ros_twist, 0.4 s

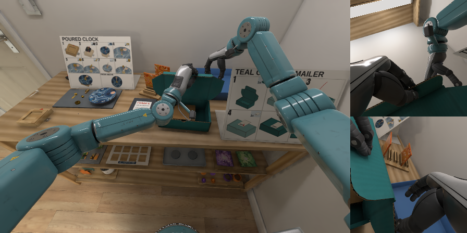R 688 -266 181, -5 -1 -100, 92 40 -5, 54, tips 16 12 124, 21 81 125, 4 81 125. L 630 -155 228, 70 -62 -34, -36 11 -93, 1, tips 15 -37 125, 21 -53 126, 4 -53 126. Base. Camera 179 -11 485, 68 -10 -73, -14 -99 0

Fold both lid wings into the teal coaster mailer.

right_twist: {linear: {x: -0.013, y: 0.006, z: 0.001}, angular: {x: 0.00, y: 0.00, z: 0.00}}
right_gripper: {position: 0.055}
right_thumb: {thumb_x: 0.000, thumb_y: 0.000, thumb_z: 0.000}
right_index: {index_x: 0.000, index_y: 0.000, index_z: 0.000}
right_middle: {middle_x: 0.000, middle_y: 0.000, middle_z: 0.000}
left_twist: {linear: {x: 0.000, y: 0.000, z: 0.000}, angular: {x: 0.00, y: 0.00, z: 0.00}}
left_gripper: {position: 0.001}
left_thumb: {thumb_x: 0.007, thumb_y: -0.049, thumb_z: -0.025}
left_index: {index_x: -0.002, index_y: 0.044, index_z: -0.020}
left_middle: {middle_x: 0.000, middle_y: 0.009, middle_z: -0.011}
cmd_vel: {linear: {x: 0.000, y: 0.000}, angular: {z: 0.000}}
